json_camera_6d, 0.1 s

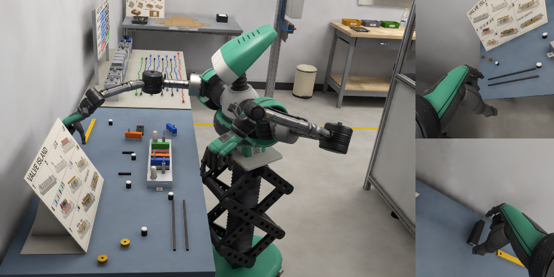R -571 11 1777, -6 91 42, -100 -5 -3, 59, tips 15 -3 124, 15 97 125, 6 43 74, -10 40 66, -21 39 59. L 29 99 1347, -7 90 44, 89 -14 43, 59, tips 15 3 125, 15 -97 125, 6 -44 74, -10 -40 66, -21 -39 59. Base. Camera 897, 7 -90 -44
{"right": {"position": [-0.571, 0.011, 1.777], "rotation": [0.010, 0.422, -0.907, -0.998, -0.050, -0.034], "gripper": 0.059, "thumb": [0.015, -0.003, 0.124], "index": [0.015, 0.097, 0.125], "middle": [0.006, 0.043, 0.074], "ring": [-0.010, 0.040, 0.066], "little": [-0.021, 0.039, 0.059]}, "left": {"position": [0.029, 0.099, 1.347], "rotation": [-0.448, -0.417, 0.791, 0.892, -0.143, 0.430], "gripper": 0.059, "thumb": [0.015, 0.003, 0.125], "index": [0.015, -0.097, 0.125], "middle": [0.006, -0.044, 0.074], "ring": [-0.010, -0.040, 0.066], "little": [-0.021, -0.039, 0.059]}, "base": [0.000, 0.000, 0.000]}

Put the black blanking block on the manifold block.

{"right": {"position": [-0.573, 0.011, 1.779], "rotation": [-0.005, 0.425, -0.905, -0.998, -0.062, -0.023], "gripper": 0.059, "thumb": [0.015, -0.003, 0.124], "index": [0.015, 0.097, 0.125], "middle": [0.006, 0.043, 0.074], "ring": [-0.010, 0.040, 0.066], "little": [-0.021, 0.039, 0.060]}, "left": {"position": [0.029, 0.099, 1.347], "rotation": [-0.448, -0.417, 0.791, 0.892, -0.142, 0.430], "gripper": 0.059, "thumb": [0.015, 0.003, 0.125], "index": [0.015, -0.098, 0.126], "middle": [0.006, -0.044, 0.074], "ring": [-0.010, -0.040, 0.065], "little": [-0.021, -0.039, 0.059]}, "base": [0.000, 0.000, 0.000]}
